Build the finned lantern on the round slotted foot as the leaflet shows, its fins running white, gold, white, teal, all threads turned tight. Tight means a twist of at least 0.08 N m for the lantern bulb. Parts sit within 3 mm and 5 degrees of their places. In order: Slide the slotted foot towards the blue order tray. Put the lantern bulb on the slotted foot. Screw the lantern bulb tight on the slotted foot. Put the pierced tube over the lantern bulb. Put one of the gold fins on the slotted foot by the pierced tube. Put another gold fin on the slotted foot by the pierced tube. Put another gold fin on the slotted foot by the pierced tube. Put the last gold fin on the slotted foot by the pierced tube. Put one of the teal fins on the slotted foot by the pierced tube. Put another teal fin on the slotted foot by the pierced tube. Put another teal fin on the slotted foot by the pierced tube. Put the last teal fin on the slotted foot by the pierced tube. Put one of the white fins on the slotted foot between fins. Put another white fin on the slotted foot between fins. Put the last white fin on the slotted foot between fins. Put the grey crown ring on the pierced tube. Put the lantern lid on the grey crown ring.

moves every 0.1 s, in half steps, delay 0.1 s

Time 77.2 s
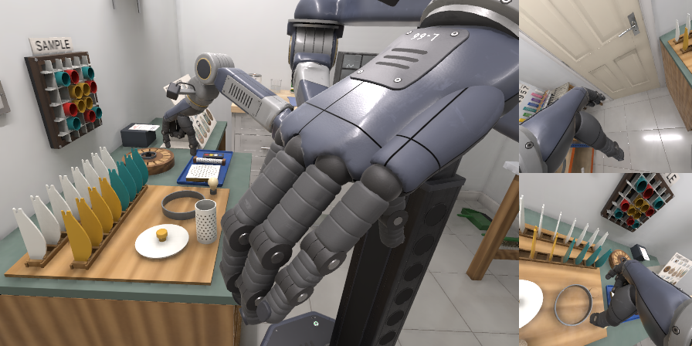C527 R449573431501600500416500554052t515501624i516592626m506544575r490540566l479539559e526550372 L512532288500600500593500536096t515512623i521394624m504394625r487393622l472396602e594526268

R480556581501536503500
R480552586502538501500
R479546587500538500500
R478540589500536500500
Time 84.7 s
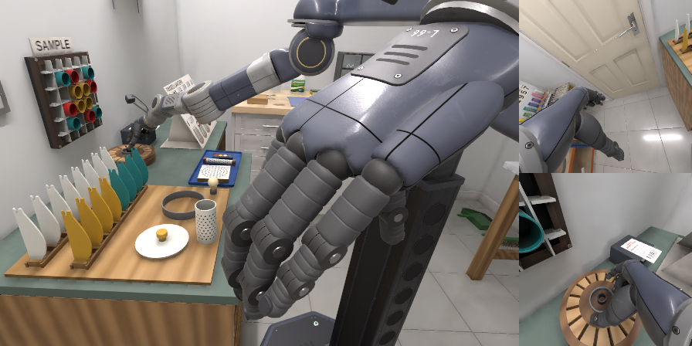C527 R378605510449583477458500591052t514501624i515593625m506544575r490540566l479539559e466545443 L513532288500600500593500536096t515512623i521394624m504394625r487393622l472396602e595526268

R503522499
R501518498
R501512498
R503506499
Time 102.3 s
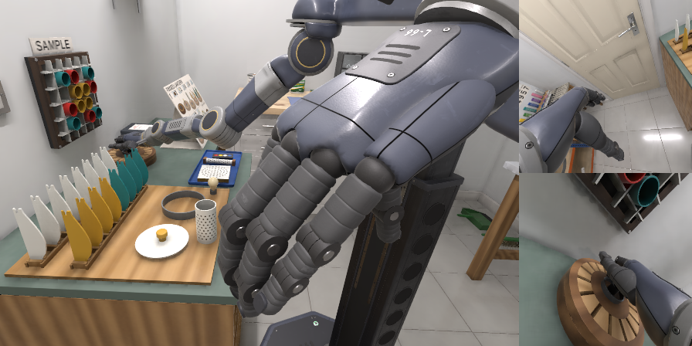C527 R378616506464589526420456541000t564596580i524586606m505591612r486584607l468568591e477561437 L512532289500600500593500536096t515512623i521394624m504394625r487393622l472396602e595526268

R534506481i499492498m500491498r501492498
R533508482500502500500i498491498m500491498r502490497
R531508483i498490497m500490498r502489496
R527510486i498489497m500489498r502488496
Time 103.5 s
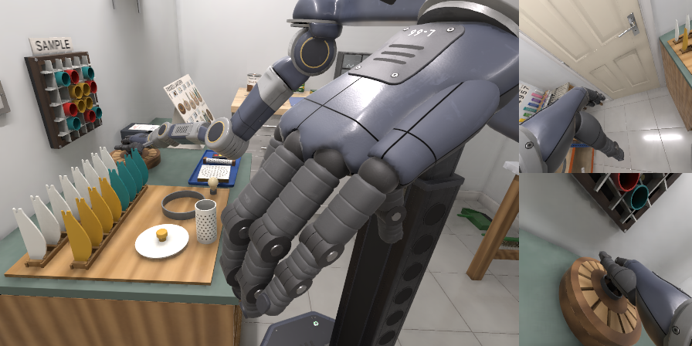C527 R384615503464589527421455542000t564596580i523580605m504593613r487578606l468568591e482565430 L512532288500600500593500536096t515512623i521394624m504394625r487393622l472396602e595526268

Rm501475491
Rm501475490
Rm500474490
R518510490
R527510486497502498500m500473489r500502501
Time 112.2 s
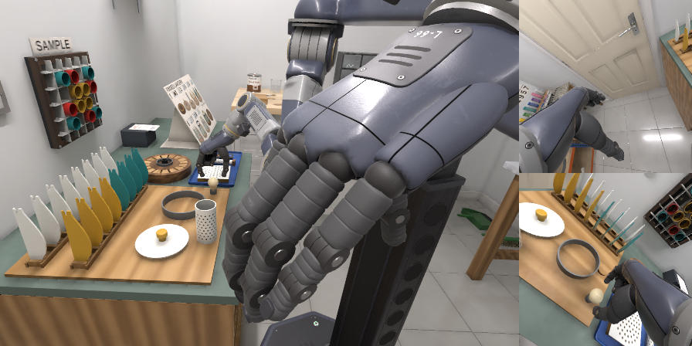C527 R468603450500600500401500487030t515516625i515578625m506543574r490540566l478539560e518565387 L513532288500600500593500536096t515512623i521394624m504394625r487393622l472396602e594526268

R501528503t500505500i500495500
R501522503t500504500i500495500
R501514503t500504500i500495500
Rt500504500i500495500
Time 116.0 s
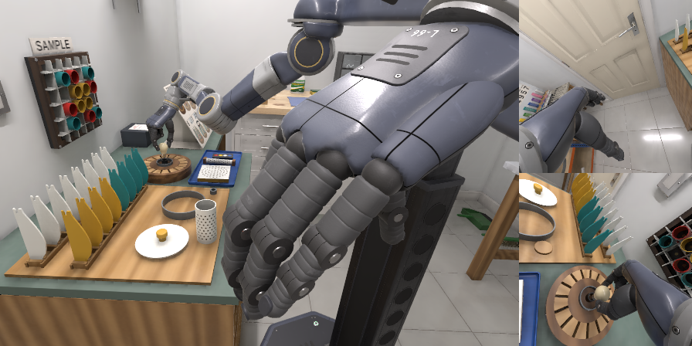C527 R417595488500600500436500424015t515526624i515568626m506545563r490542556l478542551e473554449 L513532288500600500593500536096t515512623i521394624m504394625r487393622l472396602e595526268

R503498499
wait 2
R503500499
R503502499
R501506498
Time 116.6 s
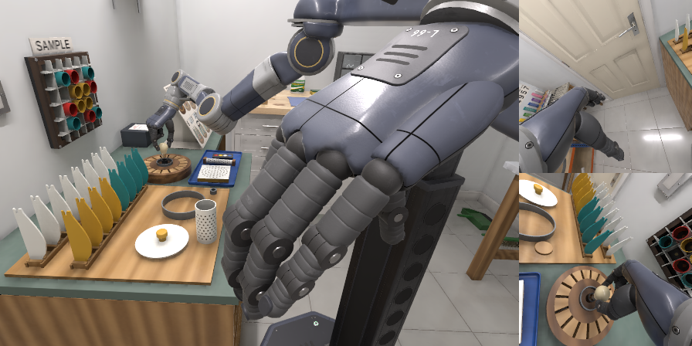C527 R418595488500600500436500424015t515526624i515568626m506545563r490542556l478542551e473554449 L513532288500600500593500536096t515512623i521394624m504394625r487393622l472396602e595526268

R501508498498500499500
R503508499
R502508501
R502508501
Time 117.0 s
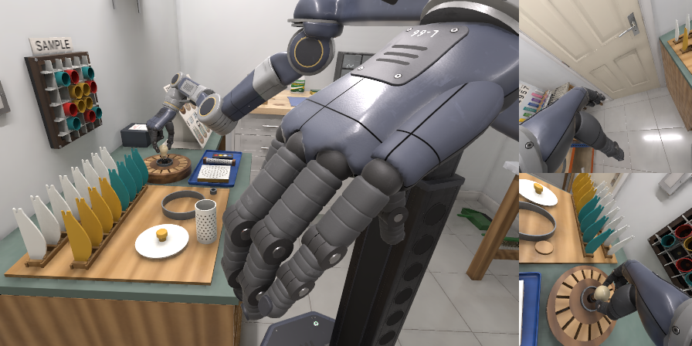C527 R418597487500600499436500424015t515526624i515568626m506545563r490542556l478542551e473554449 L513532288500600500593500536096t515512623i521394624m504394625r487393622l472396602e595526268

R502506501
R503506499
R503508499
R503508499
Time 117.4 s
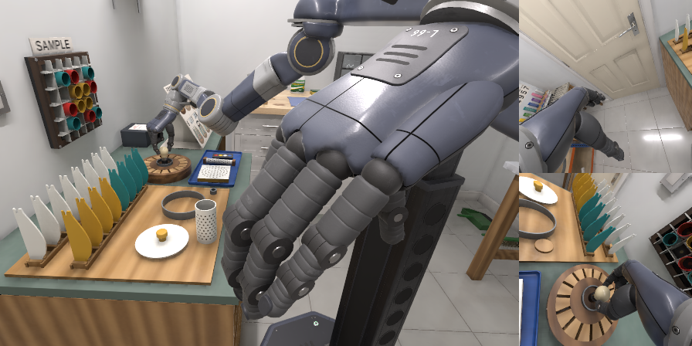C527 R417599488500600499435500424016t515525624i515567626m506545563r490542556l478542551e474555449 L513532288500600500593500536096t515512623i521394624m504394625r487393622l472396602e595526268

R503498499
hold
hold
hold
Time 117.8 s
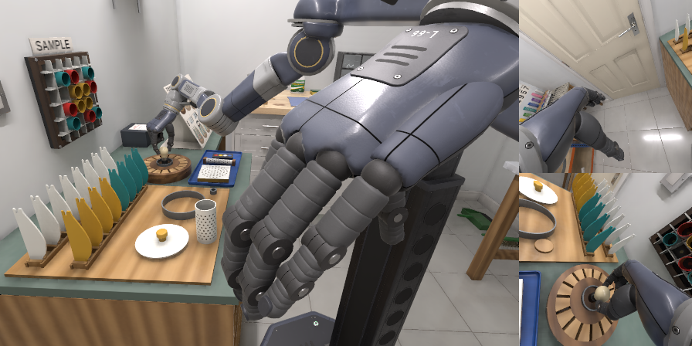C527 R418599488500600499436500424016t515525624i515567626m506545563r490542556l478542551e474555449 L513532288500600500593500536096t515512623i521394624m504394625r487393622l472396602e594526268

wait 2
R503500499502500501500
R503498499503506499500
R503500499501532498500
R503500499500560500500
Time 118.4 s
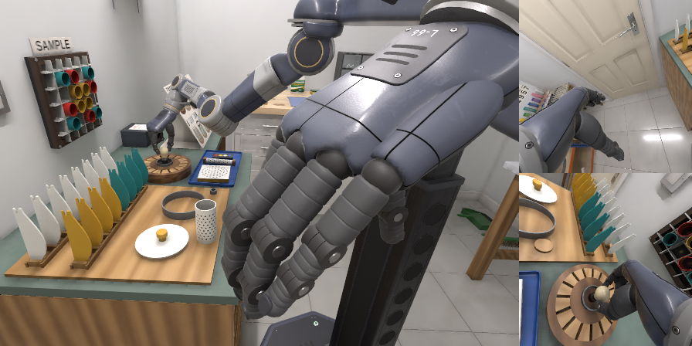C527 R418599488500600500434500425016t515525624i515567626m506545563r490542556l478542551e474555448 L513532288500600500593500536096t515512623i521394624m504394625r487393622l472396602e595526268

R503500499502584501500
R503500499500598500500t503512498r500501499e529534410
R503500499500604500500
R503500499500606500500
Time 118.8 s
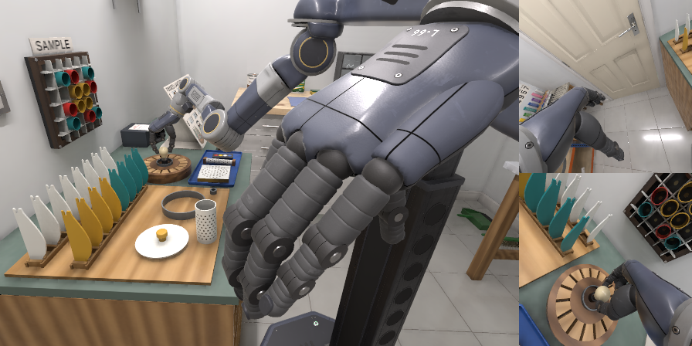C527 R418599488500600500403500474016t514525624i515567626m506545563r490542556l478542551e479562433 L513532288500600500593500536096t515512623i521394624m504394625r487393622l472396602e594526268

R503500499500606500500e531508416
R503502499500604500500
R501502498501600498500
R501502498501596498500
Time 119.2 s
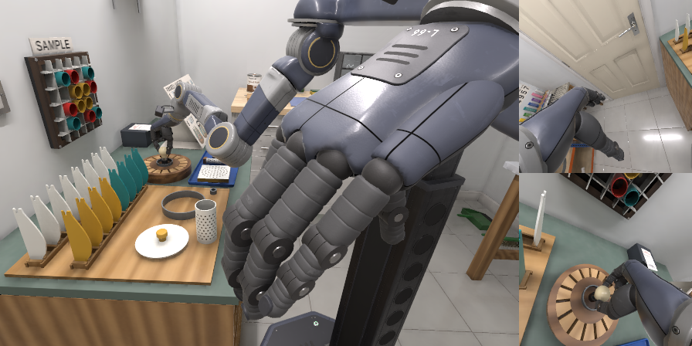C527 R418599488500600500420500560015t516526625i515568626m506545563r490543556l478542550e485563412 L513532288500600500593500536096t515512623i521394624m504394625r487393622l472396602e594526268

R501502498502594501500
R501502498500592500500
R499502497499594497500
R499502497499600497500
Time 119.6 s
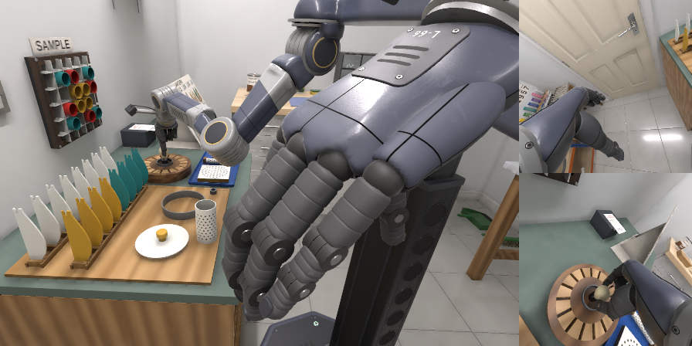C527 R418599488500600500478500598015t516526625i515568626m506545563r490543556l478542550e479556408 L513532288500600500593500536096t515512623i521394624m504394625r487393622l472396602e595526268

R501502498501598498500
R500500500500586500500
R500500500500560500500
R500500500500528500500
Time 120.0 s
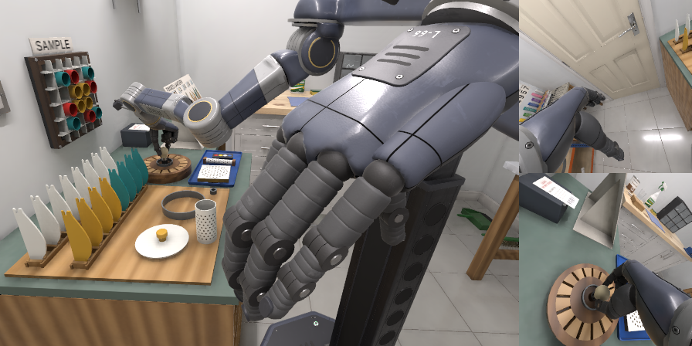C527 R418599487500600500540500592015t516526625i515568626m506545563r490543556l478542550e471549415 L513532288500600500593500536096t515512623i521394624m504394625r487393622l472396602e595526268

Re491488504
hold
hold
hold
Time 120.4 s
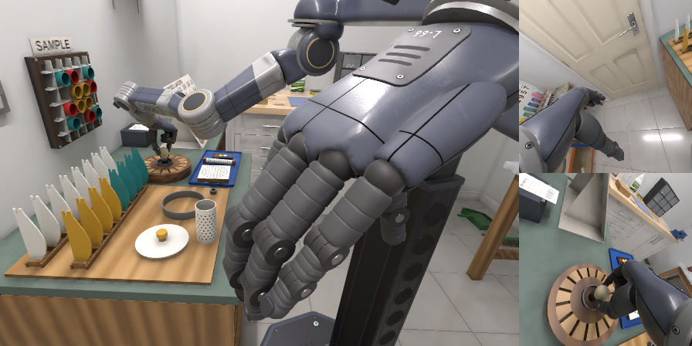C527 R418599487500600501551499586015t516526625i515568626m506545563r490543556l478542550e468546417 L513532288500600500593500536096t515512623i521394624m504394625r487393622l472396602e595526268

Rt500505499i500493499
Rt501500500i500499500
Rt500498500i500501500
Rt500497500i501502500
Rt500496500i501503500
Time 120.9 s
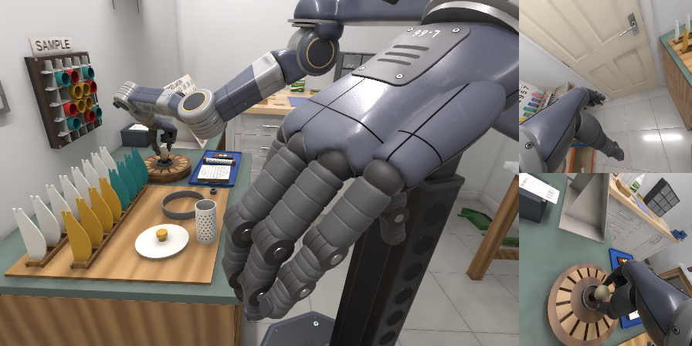C527 R418599487500600501550500586017t516525625i515570626m506545563r490543556l478542550e468546417 L513532288500600500593500536096t515512623i521394624m504394625r487393622l472396602e595526268

Rt500493500i500507500m500499503r500499502l500499501
Rm500500506r500498506l501498505
Rt499496499i499503499m500498507r500499504l500499504
Rm500500506r500497504l501498504
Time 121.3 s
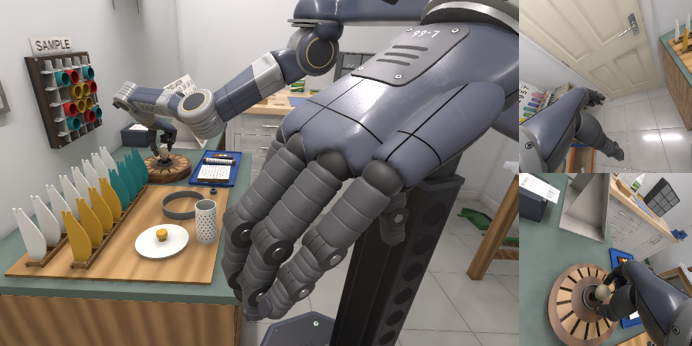C527 R417599487500600500550500586027t516518625i515577626m506544567r490541559l479540553e468546417 L513532288500600500593500536096t515512623i521394624m504394625r487393622l472396602e595526268

Rt499500500m500500505r500499505l500499504
R502500501500484500500m500501504l501499504
R502500501500454500500l500500503
R503500499500426500500r500500502
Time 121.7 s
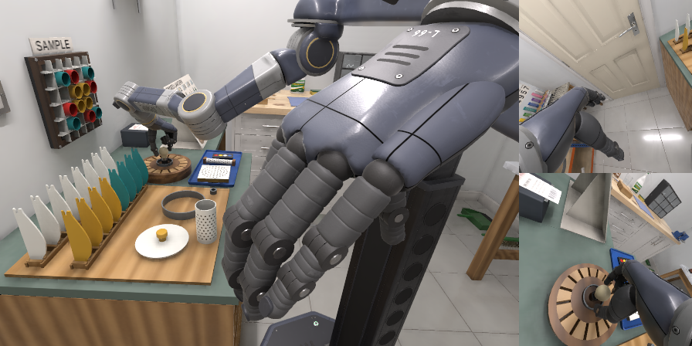C527 R417599487500600500542500591027t515518624i515576625m506544573r490540565l479539558e471549414 L513532288500600500593500536096t515512623i521394624m504394625r487393622l472396602e595526268

R503498499500410500500r500500501l500500501
R503498502500404500500
R502498504500404500500e549548496
R502498504500404500500
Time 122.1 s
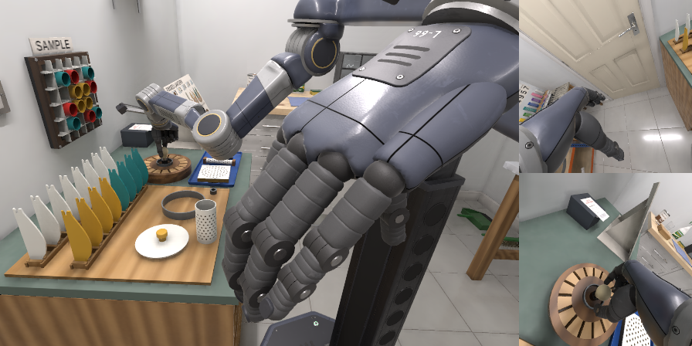C527 R418599487500600500475500597027t515518625i515576625m506544574r490540566l479539559e482559409 L513532288500600500593500536096t515512623i521394624m504394625r487393622l472396602e595526268

R501500503500404500500
R501502503500404500500
R502500501500402500500
R502500501499398502500
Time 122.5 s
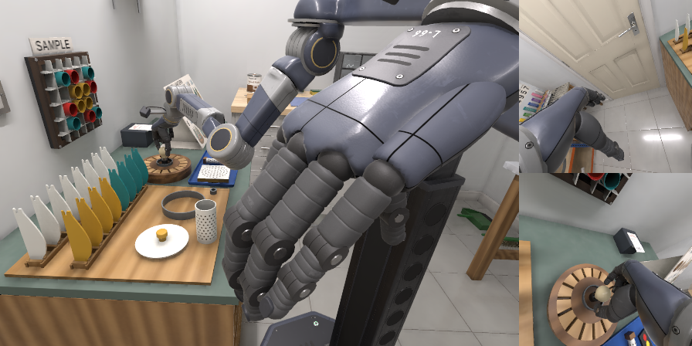C527 R418599487501600501422500562027t515518625i515576625m506544574r490540566l479539559e486564414 L513532288500600500593500536096t515512623i521394624m504394625r487393622l472396602e595526268

R502502501497394501500
R502502501498394499500e461480582
R502500501498394499500
R503498499498396499500
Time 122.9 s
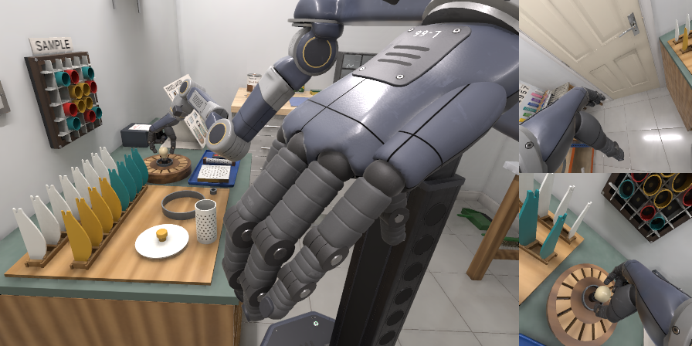C527 R417599487500600502402501479027t515518625i515576625m506544574r490540566l479539560e479563435 L513532288500600500593500536096t515512623i521394624m504394625r487393622l472396602e595526268

R504498500498408499500
R503498502497426498500
R505498503498458499500
hold
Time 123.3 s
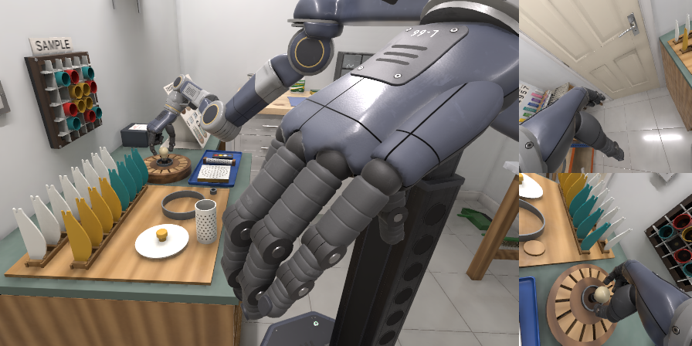C527 R417599488500600501434501425027t515518625i515576625m506544574r490540566l479539560e475556449 L513532288500600500593500536096t515512623i521394624m504394625r487393622l472396602e595526268

R503498499497498501500
hold
R503500499
Rt500504500i500496500
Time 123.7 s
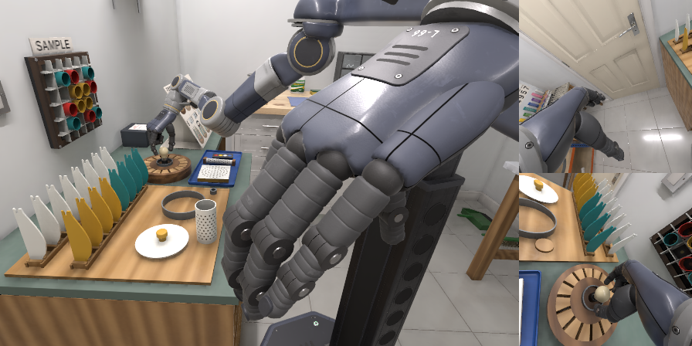C527 R418599487500600500436500423027t515518625i515576625m506544574r490540566l479539560e475556450 L513532288500600500593500536096t515512623i521394624m504394625r487393622l472396602e594526268

Rt500505500i500495500
R502498501t500505500
Rt500505500i500496500
Rt500504500i500496500
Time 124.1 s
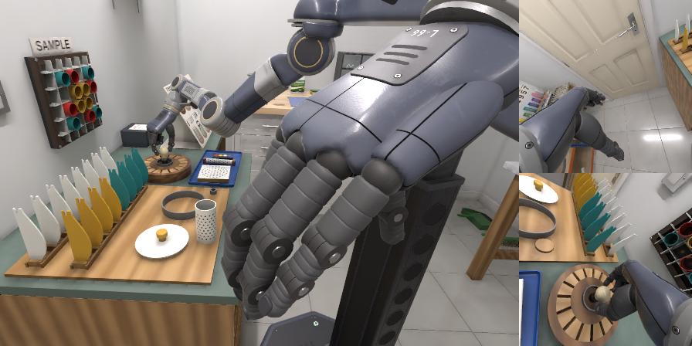C527 R418599487500600500435500424020t515522625i515572625m507544574r490540566l479539560e475556450 L513532288500600500593500536096t515512623i521394624m504394625r487393622l472396602e594526268

Rt500500499i500496500
Rt500499500i500496500
Rt500503500i500498500
Rt500508499i501495499m500500499r500500499l500500499
Rt501512498i502491498m500500497r500500497l501500497
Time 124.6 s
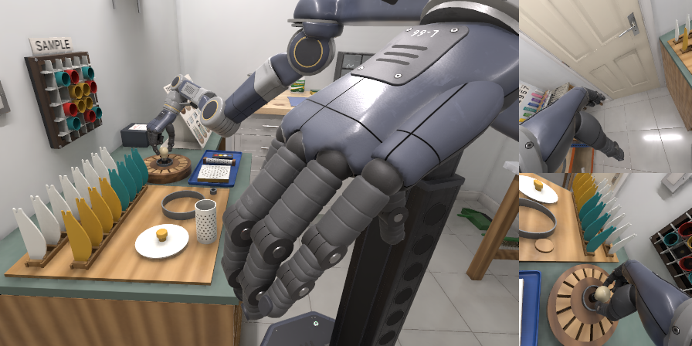C527 R418599487500600500435500424018t515523625i515569625m507544574r490540566l479539559e475556450 L513532288500600500593500536096t515512623i521394624m504394625r487393622l472396602e594526268

Rt500509498i501493498
Rt501510498i501492498m500500497r500500497l501501497
R501498498502506501500m500500497r500500497l501500497
R501498498502532501500m500500497r500500497l500500498e503512467
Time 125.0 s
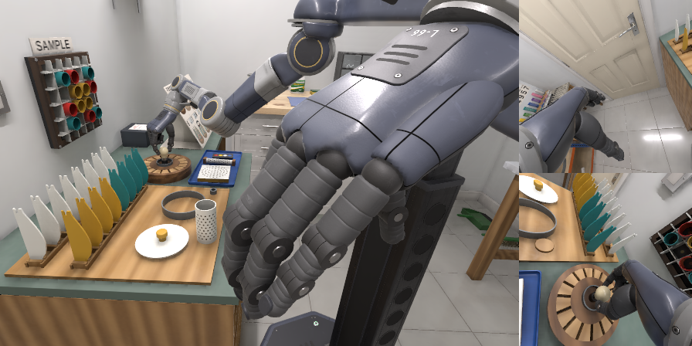C527 R418599488500600500435500424016t515525625i516568625m507544571r490540562l479539556e475556450 L513532288500600500593500536096t515512623i521394624m504394625r487393622l472396602e594526268

R500500500500560500500m500500497r500500497l500500498
R501500498500584500500i500491498m500500497r500500497l500500498
R503500499500598500500t501512497i501490498m500500497l500501498
R503500499500604500500t501513497i501489498m500500497r500501498l500501498e534530411
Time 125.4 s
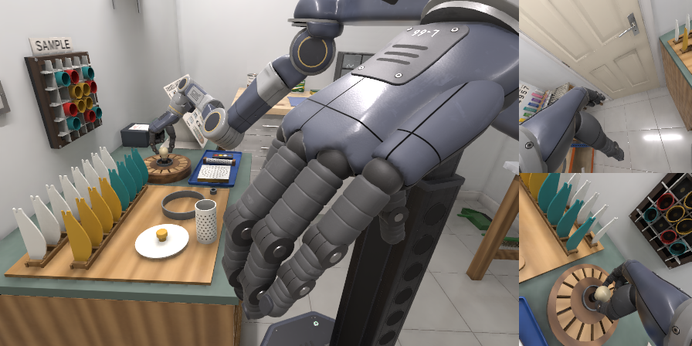C527 R418599487500600500406500465016t515525625i515568625m507544567r491540559l479539553e478561438 L513532288500600500593500536096t515512623i521394624m504394625r487393622l472396602e595526268

R502500501500606500500m500500497
R502500501500604500500i501489497m500501498l500501499
R502500501500604500500r499501499e522496427
R502500501503602499500
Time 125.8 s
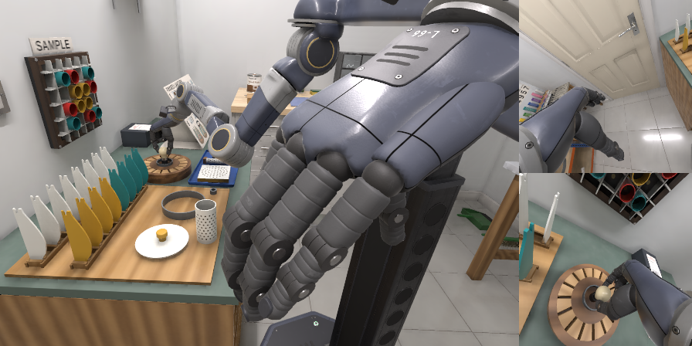C527 R418599487500600499414500552016t515526624i515568625m507545563r490541557l479541551e486566417 L513532288500600500593500536096t515512623i521394624m504394625r487393622l472396602e594526268

R503500499503598499500
R503500499501596498500r500502499l500501499
R502500501500594500500
R502502501501598498500
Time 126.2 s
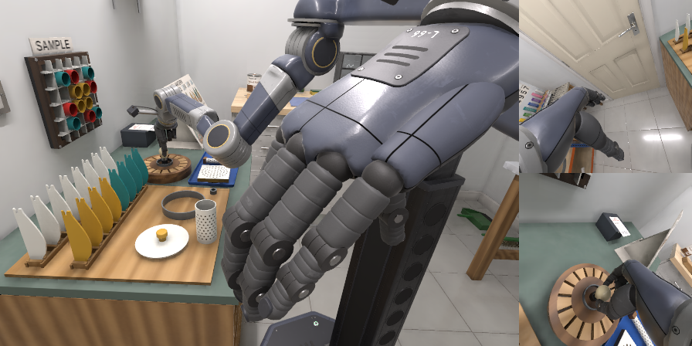C527 R417600487499600500471500596015t515527624i515569625m507545563r490543556l478542551e482559409 L513532288500600500593500536096t515512623i521394624m504394625r487393622l472396602e595526268

R503502499499602497500
R502500501501596498500
R502500501501584498500t500509498
R503498502500556500500
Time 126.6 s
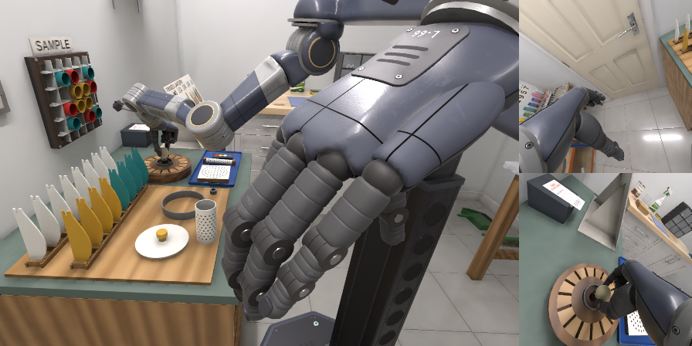C527 R417600487500600501541499591015t516527624i515569625m507545563r490543556l478542550e471549416 L513532288500600500593500536096t515512623i521394624m504394625r487393622l472396602e595526268

R504498500500524500500
hold
R503498499
hold
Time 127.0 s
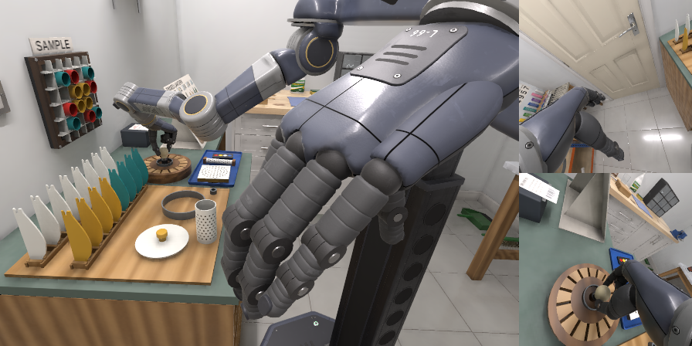C527 R418600487500600501551499586016t516526624i515569625m507545563r490543556l478542550e469547418 L513532288500600500593500536096t515512623i521394624m504394625r487393622l472396602e595526268

Rt500505499i501495499
Rt500499500i500501500
Rt500498500i500502500
Rt500497500i500503500
Rt500496500i500503500
Rt500493500i500505500m500499503r500499502l500499502
Rt499495500i500503500m500499507r500499504l500499503
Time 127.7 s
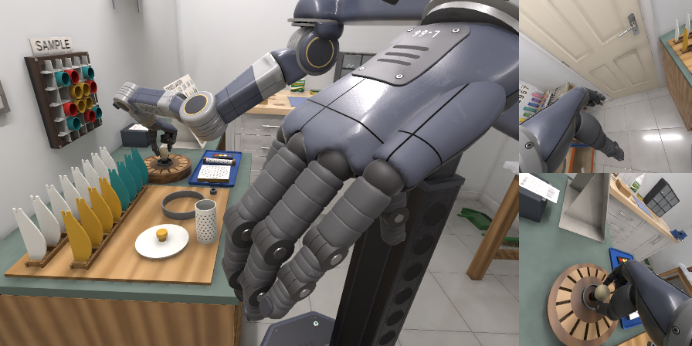C527 R418599487500600501550499586022t516522624i515573625m507545563r490543556l478542550e469547418 L513532288500600500593500536096t515512623i521394624m504394625r487393622l472396602e595526268

Rm500498507r500497505l501498506
Rm500500506r500499506l500499503
Rt499499500m500500504
R502500501500480500500m500500503r500501503l500500502
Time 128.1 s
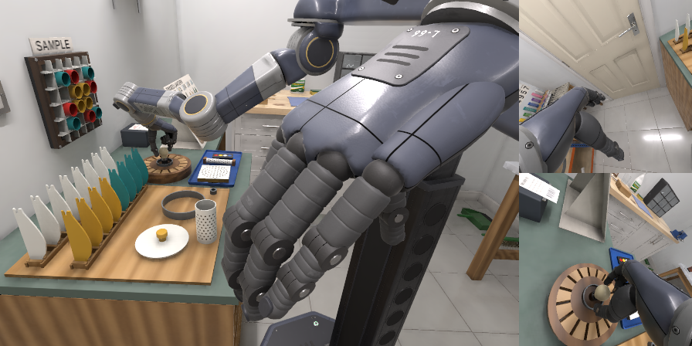C527 R418599487500600501550499586026t516518624i515576625m507543571r490540561l478540556e469547418 L513532288500600500593500536096t515512623i521394624m504394625r487393622l472396602e595526268

R502500501500450500500r500500502e527526462
R503500499498424499500r500500502
R503500499498406499500l500500502
R502498501500402500500r500499501
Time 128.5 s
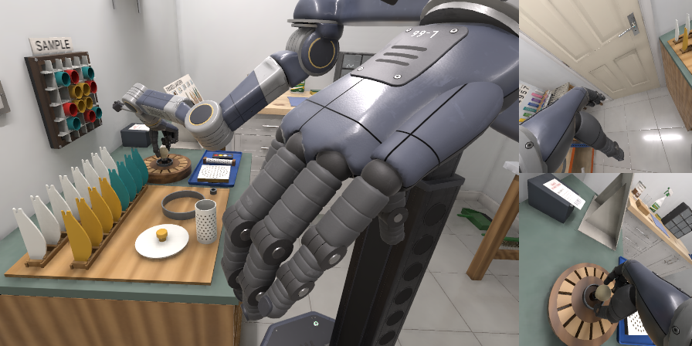C527 R417600487501600500509500600027t515517624i515576625m507543574r490541565l478540557e478555410 L513532288500600500593500536096t515512623i521394624m504394625r487393622l472396602e595526268

R502498504502406501500
R502498504502408501500l501499501
R502500501500410500500
R502500501498408499500
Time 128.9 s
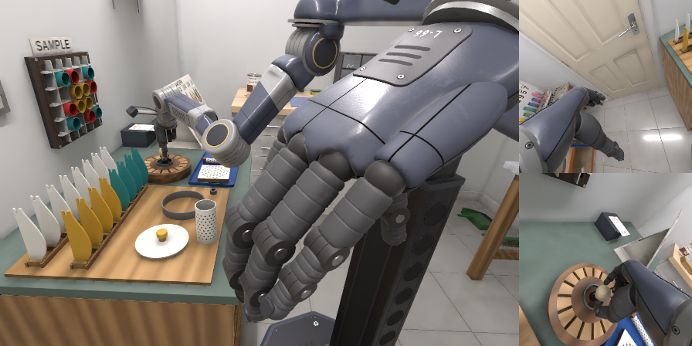C527 R418599487500600501448500585027t515517624i515576625m507543574r490540566l478540559e484561409 L513532288500600500593500536096t515512623i521394624m504394625r487393622l472396602e595526268

R502500501497402501500
R502502501497398501500e484506567
R502502501498396499500
R500500500497394501500
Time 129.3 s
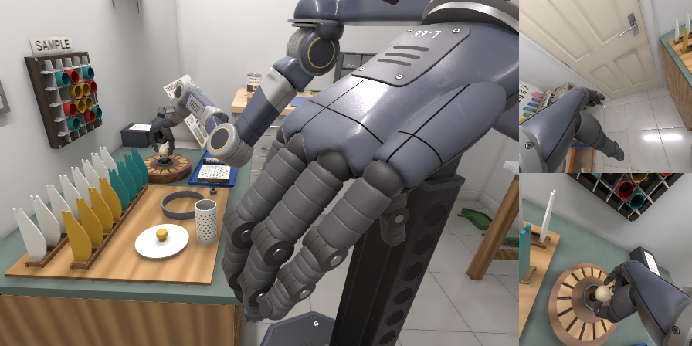C527 R418599487501600501404501528027t515517624i515576625m507543574r490540566l479539559e484565420 L513532288500600500593500536096t515512623i521394624m504394625r487393622l472396602e594526268

R502500501497394501500e461472591
R503500502497396501500
R503498502498408499500
R504498500498426499500
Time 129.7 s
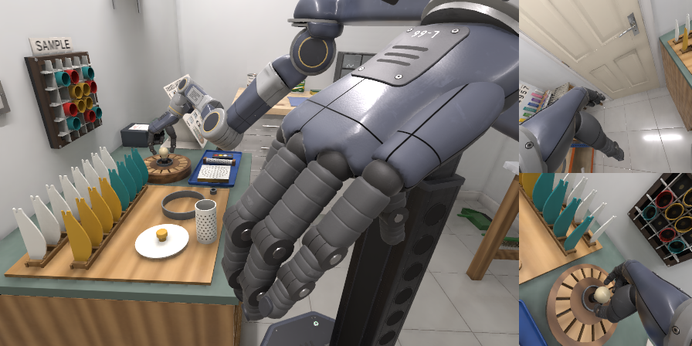C527 R417600487500600501417501444027t515517624i515576625m507543574r490540566l479539559e476558444 L513532288500600500593500536096t515512623i521394624m504394625r487393622l472396602e595526268

R504498500497458501500
R504498500500486500500
R503498499500498500500
hold
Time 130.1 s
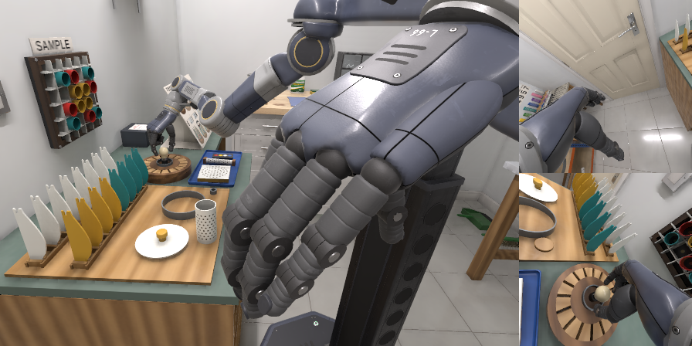C527 R418600487500600501436501423027t515517624i515576625m507543574r490540566l479539559e475556449 L513532288500600500593500536096t515512623i521394624m504394625r487393622l472396602e595526268

Rt500505500i500496500
Ri500495500
Rt500505500
Rt500505500i500495500
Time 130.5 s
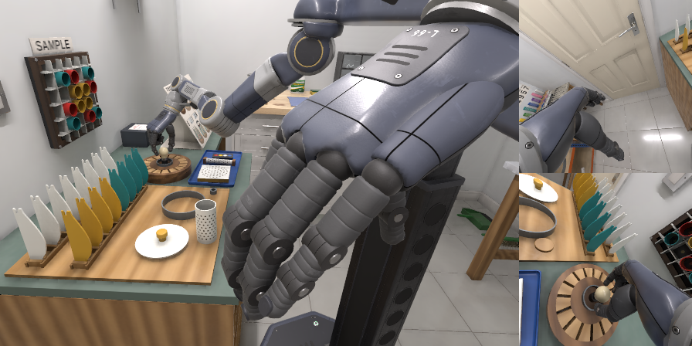C527 R418600487500600500435500424021t515521624i515572625m507543574r490540566l479539559e475556449 L513532288500600500593500536096t515512623i521394624m504394625r487393622l472396602e595526268

Rt500504500i500495500
Rt500504500
Rt500501500i500499500
Rt501506499i501495499r500501499l500500499
Rt500510498i501491498m500500497r500500497l500500497
Rt501512497i502489497l501500497
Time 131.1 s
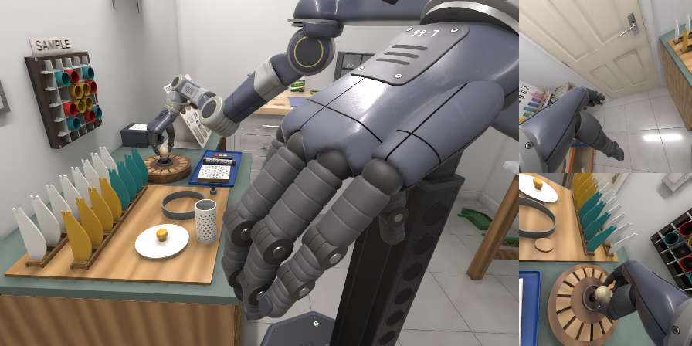C527 R418600488500600500435500424016t515525625i515568625m507543573r490540565l479539558e474556449 L513532288500600500593500536096t515512623i521394624m504394625r487393622l472396602e595526268

Ri501489497m500500497r500500497
Rt501512497i502488497m500500497r500500497l501501498
R503498499500504500500i501488497m500500497r500500497l500500498
R503498499500530500500m500500497r500500497l500500498
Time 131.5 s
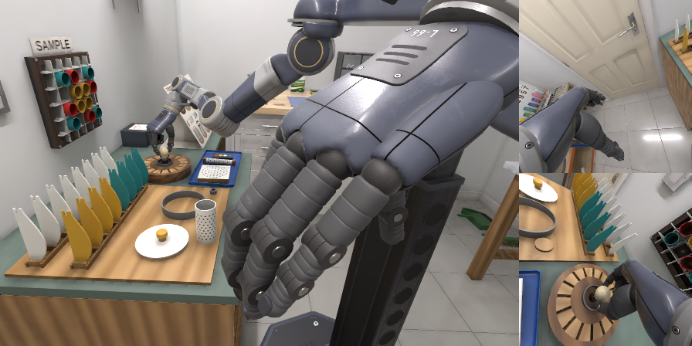C527 R418600488500600500434500425015t515525624i516568625m507543569r490540561l479540555e475556449 L513532288500600500593500536096t515512623i521394624m504394625r487393622l472396602e595526268

R501500498500562500500m500500497r500500497l500500498e510524443
R501500498500584500500
R503500499500598500500m500500497r500501498l500501498
R502500501500604500500e536530410
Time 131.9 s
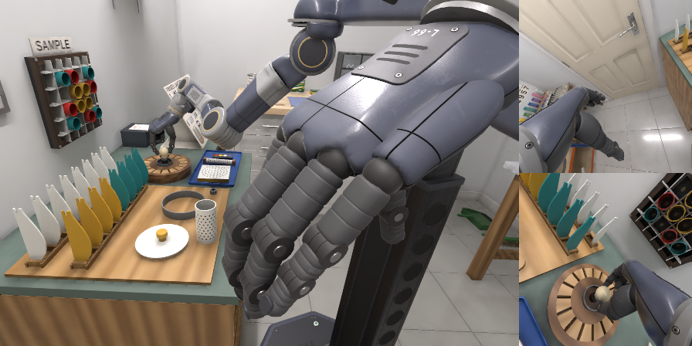C527 R418600487500600500403500475015t514525624i515567625m507543565r491540558l479540553e479563433 L513532288500600500593500536096t515512623i521394624m504394625r487393622l472396602e595526268

R502500501500604500500
R503500499502604501500m500501499r499501499l500501499e530510418
R503500499503604499500
R503500499501600498500
